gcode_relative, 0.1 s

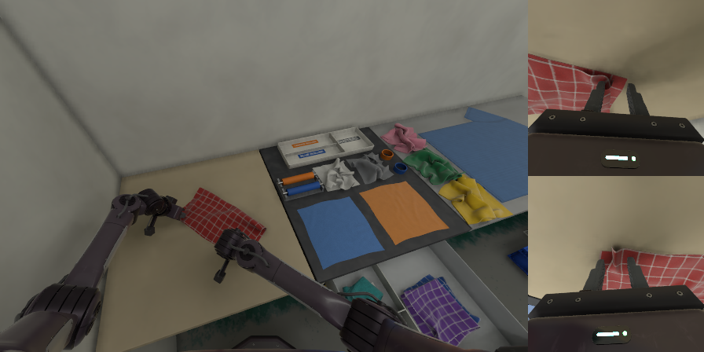R 439 84 822, 25 -5 -97, 34 94 4, 36. L 603 349 823, 37 -6 -93, 33 94 7, 36. Base. Head 0 49. Camera 134 3 1591, 66 0 -75, 0 -100 0

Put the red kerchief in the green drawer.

T1 G91 G1 X-0.5 Y-1.1 Z3.1
T2 G91 G1 X0.7 Y1.0 Z3.2
